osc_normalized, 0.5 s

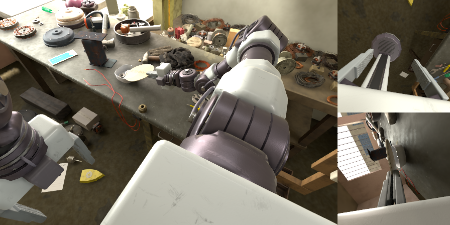R 493 -587 85, 95 -8 -30, -30 2 -95, 2. L 303 -62 288, 0 0 -100, 0 -100 0, 104. Camera 90 -69 625, 30 -54 -79, -87 -49 0

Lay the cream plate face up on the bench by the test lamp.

[-0.589, 0.032, -0.048, 0.016, 0.183, 0.004, 1.00, 0.000, 0.000, 0.000, 0.000, 0.000, 0.000, -1.00]
